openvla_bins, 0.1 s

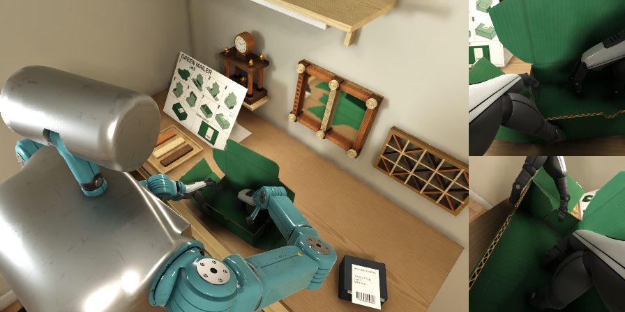R 44 203 1160, 1 69 73, -57 -59 57, 45, tips 16 14 124, 20 72 124, 4 74 124. L -85 179 1144, 50 76 42, -36 62 -69, 95, tips 15 -22 128, 22 -129 108, 3 -135 106. Base. Camera 1000, 0 -69 -73

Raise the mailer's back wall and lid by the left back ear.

129 121 118 128 128 128 103 128 127 128 128 129 128 128 129 128 128 128 128 128 128 128 213 126 128 128 130 130 130 127 123 127 128 128 128
